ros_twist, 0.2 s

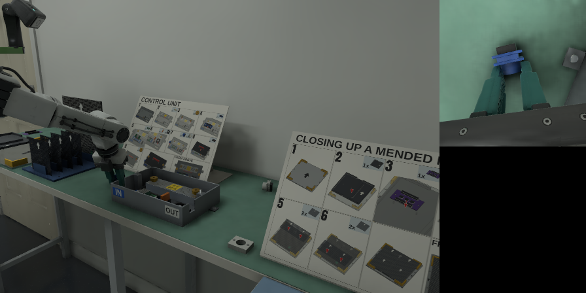R 696 -111 18, 19 28 -94, 83 -56 0, 24. Base. Camera 531 -1189 452, 44 85 -29, 89 -45 1

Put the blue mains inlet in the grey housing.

twist: {linear: {x: -0.003, y: 0.002, z: 0.034}, angular: {x: 0.00, y: 0.00, z: 0.00}}
gripper: {position: 0.000}
cmd_vel: {linear: {x: 0.000, y: 0.000}, angular: {z: 0.00}}
